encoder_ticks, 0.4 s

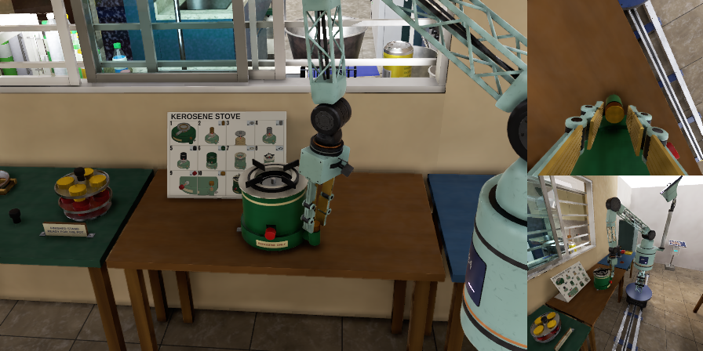R joints 40 56 131 -18 -14 -165, 496 -359 93, 13 -1 -99, 61 79 7, 43. Torso joints 271. Base. Camera 439 1021 1041, 13 -86 -50, -99 -12 -5
2502,2683,3538,1848,1893,173,43,271,0,0,2048

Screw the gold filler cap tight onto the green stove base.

2502,2683,3537,1847,1895,174,24,271,0,0,2048
